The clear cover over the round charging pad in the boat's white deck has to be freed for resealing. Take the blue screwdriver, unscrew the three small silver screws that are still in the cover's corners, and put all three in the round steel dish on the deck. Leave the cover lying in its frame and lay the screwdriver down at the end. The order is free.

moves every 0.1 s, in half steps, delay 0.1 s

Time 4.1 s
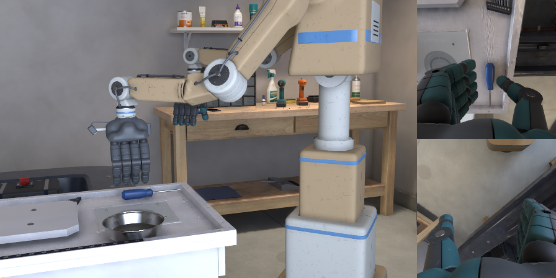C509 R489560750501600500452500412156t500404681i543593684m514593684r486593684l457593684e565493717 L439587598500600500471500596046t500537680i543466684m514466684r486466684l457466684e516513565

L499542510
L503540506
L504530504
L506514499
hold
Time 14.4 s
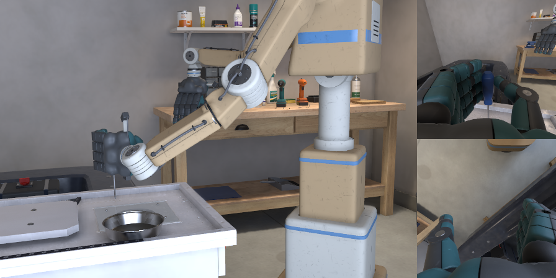C509 R489560750501600500452500412156t500404681i543593684m514593684r486593684l457593684e565493717 L428562594455500590590500545024t500530680i543480684m514480684r486480684l457480684e526514539

L504502502r500503499
L506504501t500495499
L506494501
hold
hold
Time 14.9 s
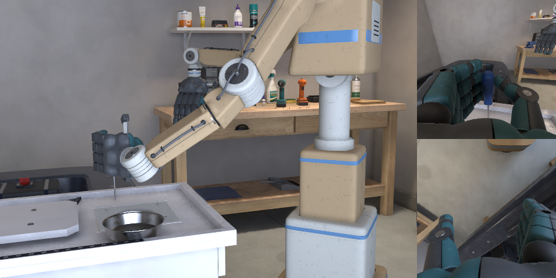C509 R489560750501600500452500412156t500404681i543593684m514593684r486593684l457593684e565493717 L428563594455500590590500545024t500530681i543480684m514480684r486480684l457480684e526514539

L504494500
hold
hold
L508496501
L512498503
L518498500502500500500
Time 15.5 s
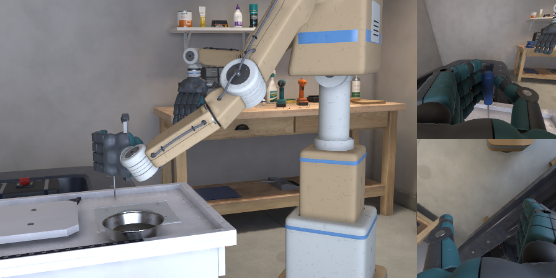C509 R489560750501600500452500412156t500404681i543593684m514593684r486593684l457593684e565493717 L429563594455500590590500545025t500530681i543480684m514480684r486480684l457480684e527515539

L522498494t500495499i500502499l500502499
L521498488498500500500
L521500484494500499500
L520500478488500495500
L518500474481500492500
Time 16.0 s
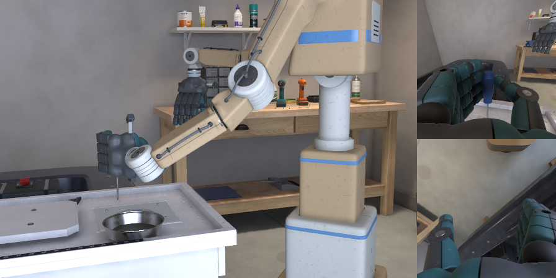C509 R489560750501600500452500412156t500404681i543593684m514593684r486593684l457593684e565493717 L433563592456502590590500544025t500530681i543480684m514480684r486480684l457480684e534516533

L516500478473500488500
L513498487467500487500
L510494495463500485500
L504492502458500484500
L498488504456500484500
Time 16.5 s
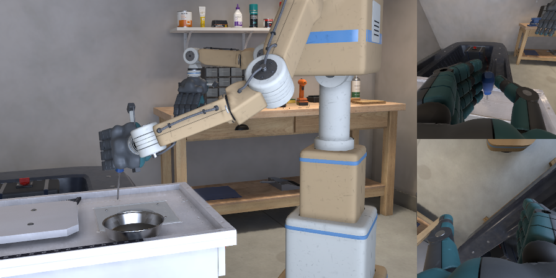C509 R489560750501600500452500412156t500404681i543593684m514593684r486593684l457593684e565492717 L436564588458534584590503544025t500530681i543480684m514480684r486480684l457480684e541511519

L494488505454500482500
L490488505454502482500
L488490505454502482500
L490492505454500482500
L491492507454500482500
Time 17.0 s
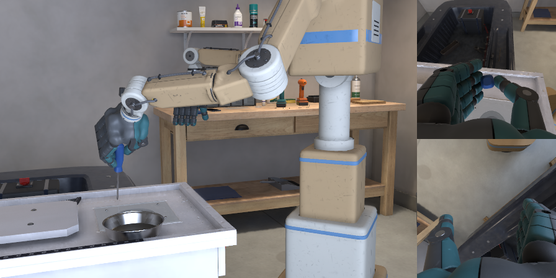C509 R489560750501600500452500412156t500404681i543593684m514593684r486593684l457593684e565493717 L434563589467572561591506541023t500530681i543480683m514480683r486480683l457480683e532507520

L493494509458500484500
L497494510463500485500
L499496508465500487500
L499496510467502487500
L499498510471502487500
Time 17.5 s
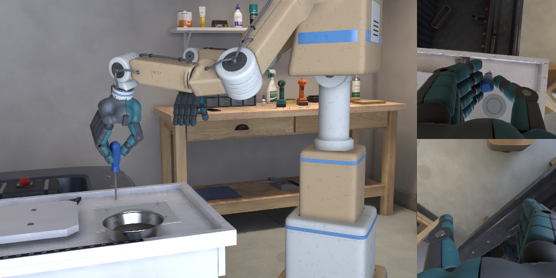C509 R489560750501600500452500412156t500404681i543593684m514593684r486593684l457593684e565493717 L431563590478593530591509540023t500529680i543480683m514480683r486480683l457480683e520509536

L499498508475502488500
L501498506479500492500
L503498506483500493500
hold
hold
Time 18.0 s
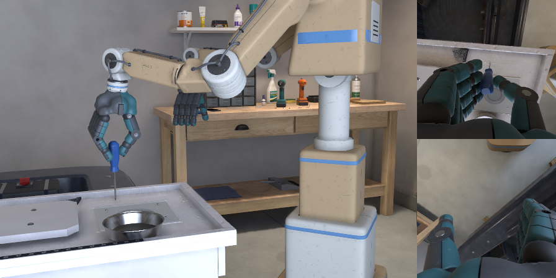C509 R489560750501600500452500412156t500404681i543593684m514593684r486593684l457593684e566493717 L430563591486598512592508538023t500529680i543480683m514480683r486480683l457480683e514508548

L504496500498500500500
hold
L502496502
Lt500495498i500503499l500503499
Lt500488496i500506498m500506498r500506498l500506498
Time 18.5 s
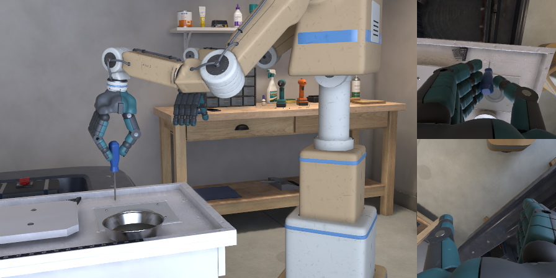C509 R489560750501600500452500412156t500404681i543593684m514593684r486593684l457593684e565493717 L430563591487599510592509538023t500529680i543480683m514480683r486480683l457480683e514508549

L504494500t500480493i500509497m500509497r500509497l500509497
L504488500t500478492i500510497m500510497r500510497l500510497
L502480498r500510497
L499472492498504500500m500510497l500510497
L496468478496508498500
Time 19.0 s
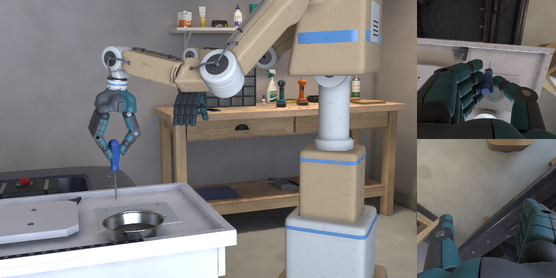C509 R489560750501600500452500412156t500404681i543593684m514593684r486593684l457593684e565493717 L430561590487599510592509537020t500527680i543482683m514482683r486482683l457482683e513507547

L494472458492512497500
L491478439490514495500
L490486431490516495500
L490494433488520495500
L491500449486520495500
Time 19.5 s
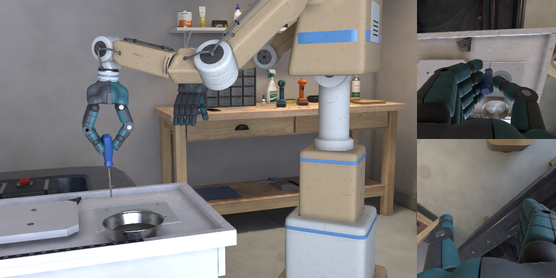C509 R489560750501600500452500412156t500404681i543593684m514593684r486593684l457593684e566493717 L427556576491600503597508524020t500527680i543482683m514482683r486482683l457482683e509501542

L495502468486518495500
L501500486490510499500
hold
L504496500498500500500
L504496500
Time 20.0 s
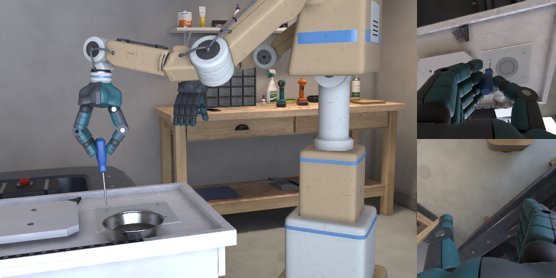C509 R489560750501600500452500412156t500404681i543593684m514593684r486593684l457593684e566493717 L425557570494600496599507513020t500527680i543482683m514482683r486482683l457482683e507500543

hold
hold
L504496504500528502500
L506496503500558502500
L508496503502582500500
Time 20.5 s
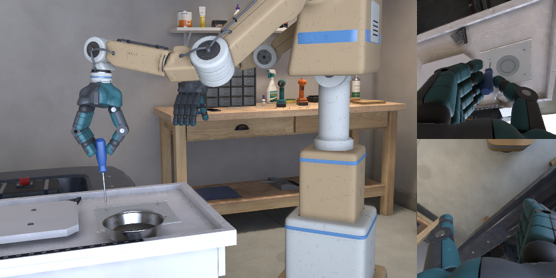C509 R489560750501600500452500412156t500404681i543593684m514593684r486593684l457593684e566493717 L425557570493600497599507491020t500527680i543482683m514482683r486482683l457482683e508501543

L508496505502598500500
L508498503502606502500
L510498501502608502500m500511496
L510496499500606500500
L510498499500606500500
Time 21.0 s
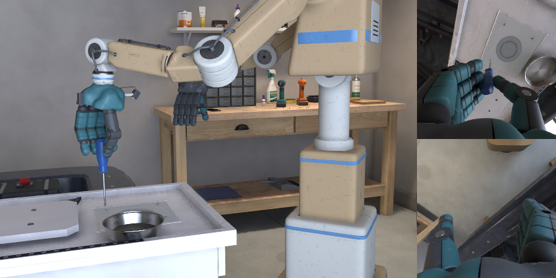C509 R489560750501600500452500412156t500404681i543593684m514593684r486593684l457593684e566493717 L427558571494600505546507412020t500527680i543482683m514482683r486482683l457482683e509500539

L508498499502608500500
L508496499502608502500
L508496497500606502500
L506496495500606500500
L504496496500608500500
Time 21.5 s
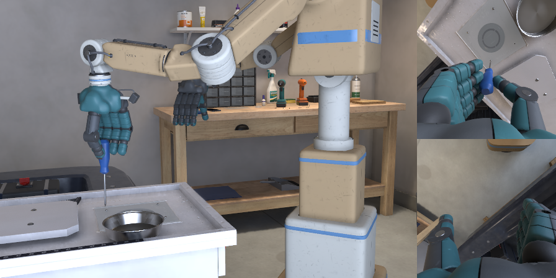C509 R489560750501600500452500412156t500404681i543593684m514593684r486593684l457593684e566493717 L428559570501600508448508415020t500527680i543482683m514482683r486482683l457482683e507498540

L504498498500608500500
L504498498500608500500
L502496498502604502500
L502496498502590502500
L502496498500568500500
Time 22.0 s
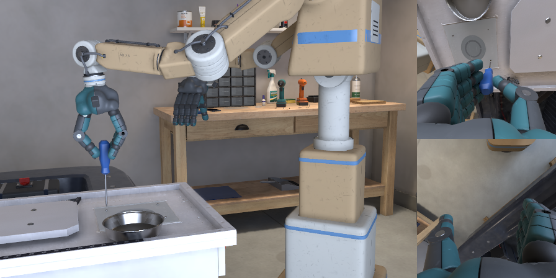C509 R489560750501600500452500412156t500404681i543593684m514593684r486593684l457593684e566493717 L428559569508600504400508496020t500527680i543482683m514482683r486482683l457482683e504496544

L502496500500538500500
hold
hold
hold
L504496498
L503498494
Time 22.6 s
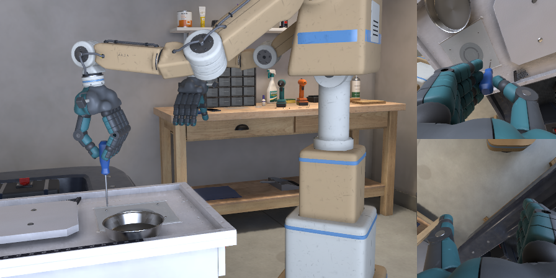C509 R489560750501600500452500412156t500404681i543593684m514593684r486593684l457593684e566493717 L428559569508600503401508513020t500527680i543482683m514482683r486482683l457482683e503496545

L503500492
L503500494
hold
L504494500500502502500
R506496499
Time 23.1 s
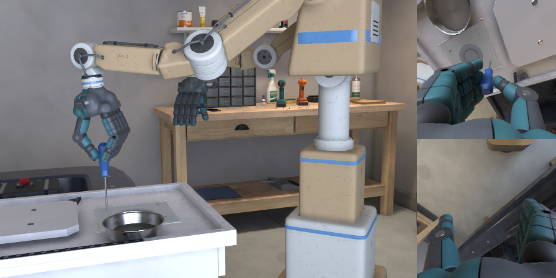C509 R489560750501600500452500412156t500404681i543593684m514593684r486593684l457593684e566493717 L427560567508600503401508513020t500527680i543482683m514482683r486482683l457482683e503496545

hold
Lt500480493m500512495
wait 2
L504498500
L506500499
L506500499
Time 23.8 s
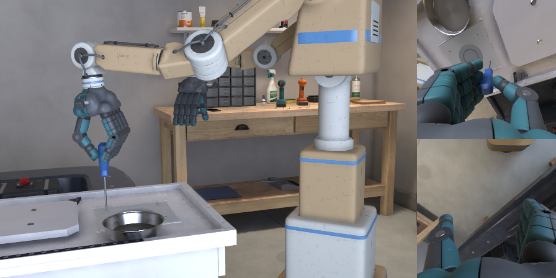C509 R489560750501600500452500412156t500404681i543593684m514593684r486593684l457593684e566493717 L427561567508600503401507514020t500527680i543482683m514482683r486482683l457482683e504496544

L504500502
hold
hold
hold
L506504501500478500500
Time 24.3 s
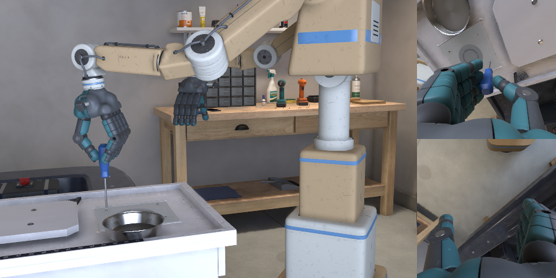C509 R489560750501600500452500412156t500404681i543593684m514593684r486593684l457593684e566493717 L427561567508600503401507514020t500527680i543482683m514482683r486482683l457482683e504496545

L508510501498454500500
L510510501498428498500
L512510503500406498500
L510510503500396498500
L510510503500398498500
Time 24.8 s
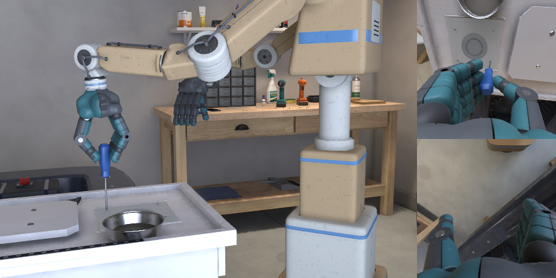C509 R489560750501600500452500412156t500404681i543593684m514593684r486593684l457593684e565493717 L428561568504600507416507447019t500527680i543482683m514482683r486482683l457482683e506498542

L510510505500414498500
L510510503498434498500
L508510503500460498500
hold
hold
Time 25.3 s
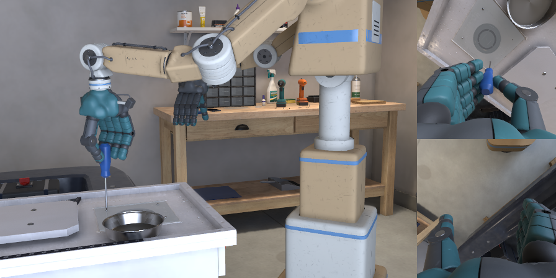C509 R489560750501600500452500412156t500404681i543593684m514593684r486593684l457593684e565493717 L429561570500600509451508413019t500527680i543482683m514482683r486482683l457482683e508499540

L508510499500474498500
L508510501500446498500
L507510505500418498500
L505510508500396498500
L503510508500388498500m500513494
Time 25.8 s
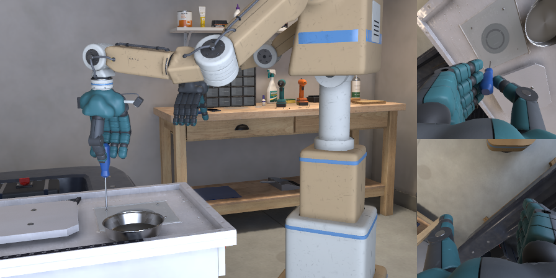C509 R489560750501600500452500412156t500404681i543593684m514593684r486593684l457593684e565493717 L428561571496600508504508400019t500527680i543482683m514482683r486482683l457482683e510501539

L503512506500386498500
L500512504500386498500
L498510502500386498500
L498510502500384498500
L500510500500384500500
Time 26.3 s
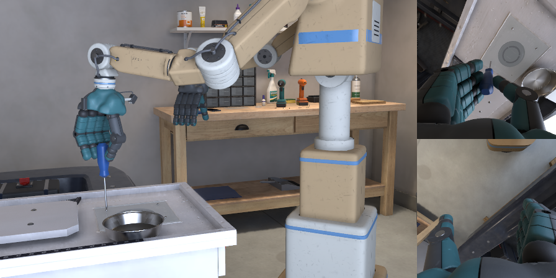C509 R489560750501600500452500412156t500404681i543593684m514593684r486593684l457593684e565493717 L426561572492600500589508454019t500527680i543482683m514482683r486482683l457482683e509502543

L500510496500386500500
L499510494502386500500
L501510494500384500500
L501510494500386498500
L503510492500386500500
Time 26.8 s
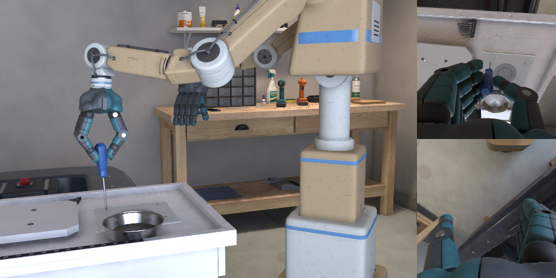C509 R489560750501600500452500412156t500404681i543593684m514593684r486593684l457593684e565493717 L424561571495600493583508555019t500527680i543482683m514482683r486482683l457482683e506500548

L505510490500386500500
L509510489500386500500
L509510489500384500500
L511510491500384500500
L511510491500386500500
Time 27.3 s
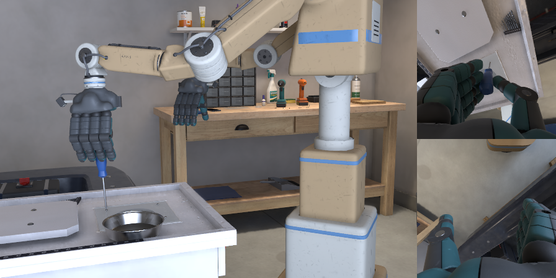C509 R489560750501600500452500412156t500404681i543593684m514593684r486593684l457593684e565493717 L424561568503600493493507599019t500527680i543482683m514482683r486482683l457482683e502497550

L513510493498386498500
L516510495498388498500
L516510495500404500500
L514510495500426500500
L512510497500458500500
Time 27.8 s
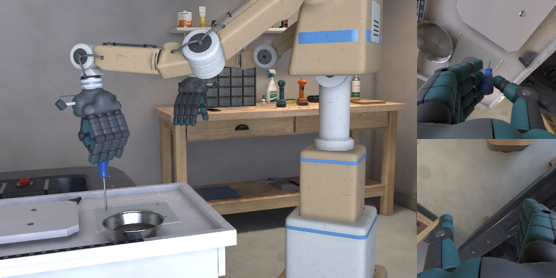C509 R489560750501600500452500412156t500404681i543593684m514593684r486593684l457593684e565493717 L426561567508600499417507556019t500527680i543482683m514482683r486482683l457482683e502495548

L510510499
hold
hold
L506502499498518500500t500481494m500514494
L504498500498546500500
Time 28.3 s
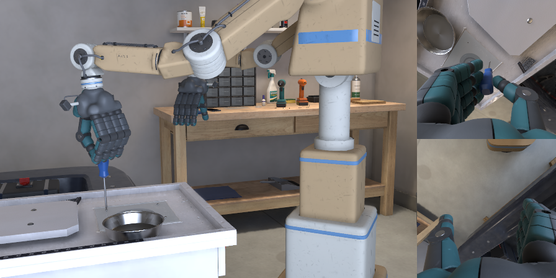C509 R489560750501600500452500412156t500404681i543593684m514593684r486593684l457593684e565493717 L426561567508600499418507557019t500527680i543482683m514482683r486482683l457482683e502496548

L500496504500574500500
L501496506500596500500
L501496506500608500500
L503496506500610502500
L503496508502608502500
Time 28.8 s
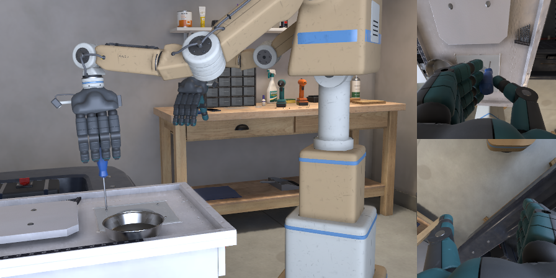C509 R489560750501600500452500412156t500404681i543593684m514593684r486593684l457593684e566493717 L425561568503600493494508600020t500527680i543482683m514482683r486482683l457482683e503498549

L503496508500606502500
L503498508500608500500
L505498508502608500500
L507498507502608502500
L508498505502608502500
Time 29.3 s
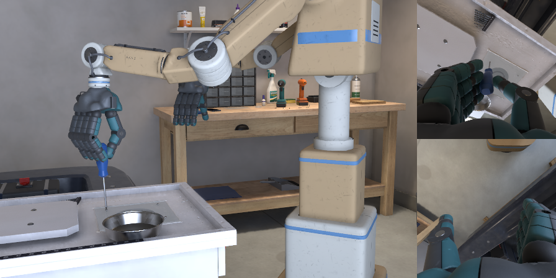C509 R489560750501600500452500412156t500404681i543593684m514593684r486593684l457593684e566493717 L425561570495600494583508556020t500527680i543482683m514482683r486482683l457482683e507501546

L508498505500608500500
L508498503500608500500
L510498503502608500500
L510498501502608500500
L510496499502608500500
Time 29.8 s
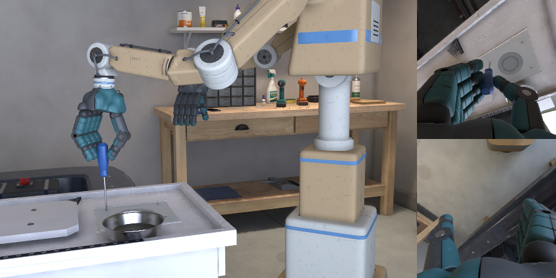C509 R489560750501600500452500412156t500404681i543593684m514593684r486593684l457593684e565493717 L426561571492600501590507456019t500527680i543482683m514482683r486482683l457482683e510502542

L510498499502608500500
L510498497502608500500
L510496495502608500500m500515493
L508496495502608500500
L508498495502608500500
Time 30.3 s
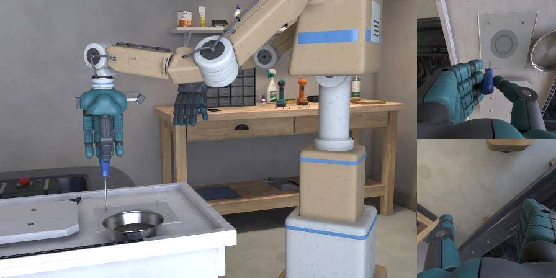C509 R489560750501600500452500412156t500404681i543593684m514593684r486593684l457593684e565493717 L428561571498600507508508401019t500527680i543482683m514482683r486482683l457482683e509500539

L506498495502610500500
L506496495502610500500
L504498496500608500500
L502498496500608502500
L504496496502608500500
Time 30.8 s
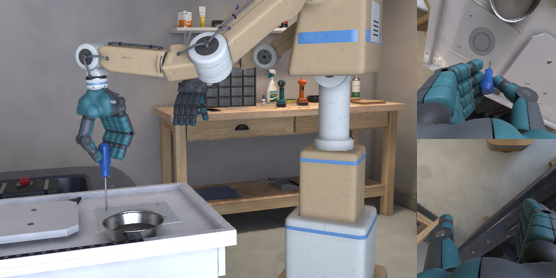C509 R489560750501600500452500412156t500404681i543593684m514593684r486593684l457593684e566493717 L428561569505600506418507444019t500527680i543482683m514482683r486482683l457482683e505498543

L502496496500604500500
L500498498500590500500
L502498498500564500500
L506504499500514500500
L508510501500464500500
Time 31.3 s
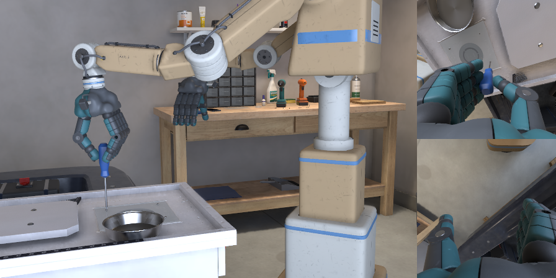C509 R489560750501600500452500412156t500404681i543593684m514593684r486593684l457593684e566493717 L427561568508600501400507506019t500527680i543482683m514482683r486482683l457482683e504497546

L508510501500424500500
L508510501500400498500
L508510503500390498500
L508510503498386498500
L508510503500384498500
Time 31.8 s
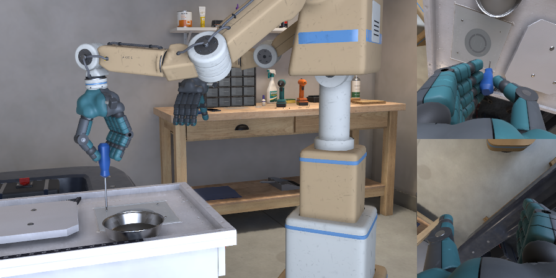C509 R489560750501600500452500412156t500404681i543593684m514593684r486593684l457593684e565493717 L428561570503600506432507427019t500527680i543482683m514482683r486482683l457482683e506498542

L506510503500386498500
L504510504500386498500
L503510506502384498500
L502510504502386498500
L502510502500386498500
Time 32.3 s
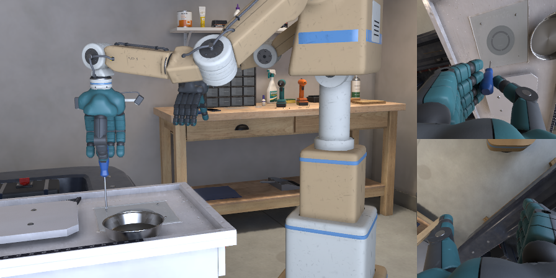C509 R489560750501600500452500412156t500404681i543593684m514593684r486593684l457593684e565493717 L427561571496600507528507404019t500527680i543482683m514482683r486482683l457482683e509500540

L502510502500384498500
L500510502502384500500
L500510500502386500500
L500510498500386500500
L500510496500386500500
